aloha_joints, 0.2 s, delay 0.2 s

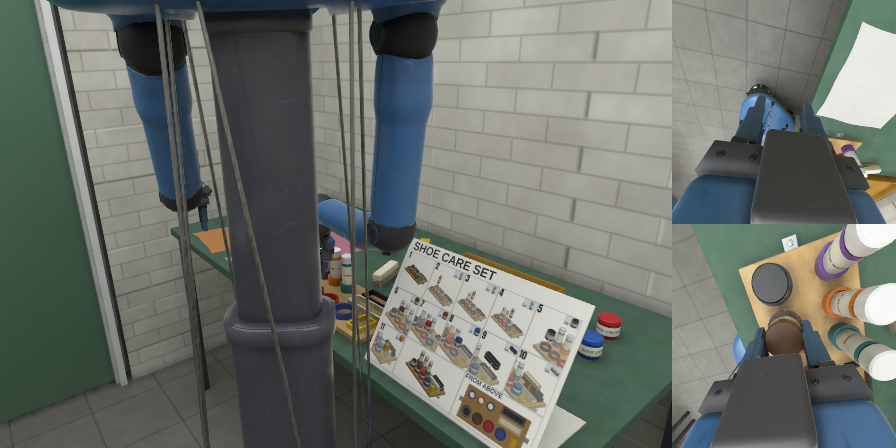R joints -29 -1 90 0 -71 -2, 444 -9 84, 27 16 -95, 52 -85 0, 49. L joints 15 24 76 0 -100 23, 564 347 182, 0 0 -100, 62 -78 0, 51. Torso joints 836. Base. Camera -823 -110 680, 94 2 -33, 1 -100 -3
[0.265, 0.421, 1.332, 0.001, -1.752, 0.404, 0.54, -0.511, -0.014, 1.571, 0.008, -1.240, -0.036, 0.52, 0.836, 0.000, 0.000, 0.000]

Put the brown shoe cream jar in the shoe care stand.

[0.265, 0.421, 1.331, 0.001, -1.751, 0.404, 0.54, -0.511, -0.012, 1.551, 0.008, -1.221, -0.036, 0.42, 0.837, 0.000, 0.000, 0.000]
